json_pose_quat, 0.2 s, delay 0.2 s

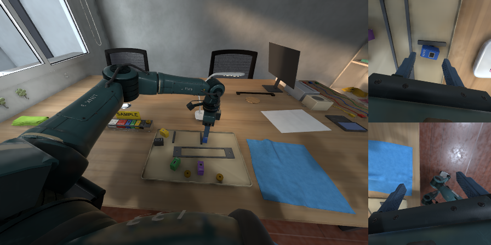R 340 -402 976, 0 1 -100, -81 -59 -1, 110. L 538 109 826, 0 1 -100, 98 20 0, 58. Base. Head 24 40. Camera 107 34 1228, 70 31 -64, 41 -91 0
{"right": {"position": [0.340, -0.402, 0.976], "rotation": [0.004, -0.892, 0.452, -0.001], "gripper": 0.110}, "left": {"position": [0.538, 0.109, 0.826], "rotation": [0.003, -0.632, -0.775, -0.004], "gripper": 0.058}, "base": [0.000, 0.000, 0.000], "head": [0.418, 0.700]}

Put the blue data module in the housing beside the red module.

{"right": {"rotation": [0.004, -0.892, 0.452, -0.002]}, "left": {"position": [0.539, 0.109, 0.794], "rotation": [0.003, -0.642, -0.767, -0.004]}, "head": [0.415, 0.700]}
